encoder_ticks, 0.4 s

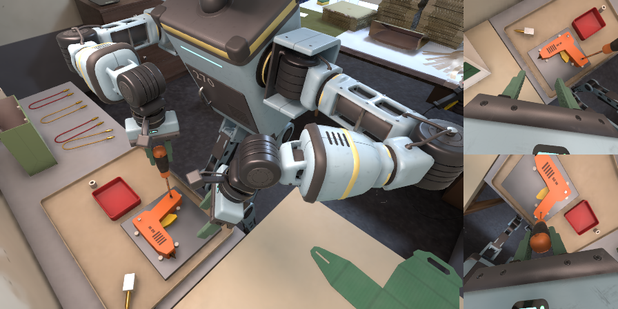R joints 118 -3 -84 91 -87 95 -148, 395 103 222, 0 1 -100, 89 -46 0, 32. L joints 120 84 -94 131 -91 61 2, 427 303 203, 36 -35 -87, -71 -71 -1, 60. Torso joints 424. Base. Camera 606 555 712, -50 -49 -71, -70 71 1
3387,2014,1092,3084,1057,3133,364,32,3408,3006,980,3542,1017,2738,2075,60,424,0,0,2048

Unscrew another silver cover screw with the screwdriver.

3392,2013,1099,3083,1063,3140,356,1,3409,3006,980,3542,1017,2739,2075,60,424,0,0,2048
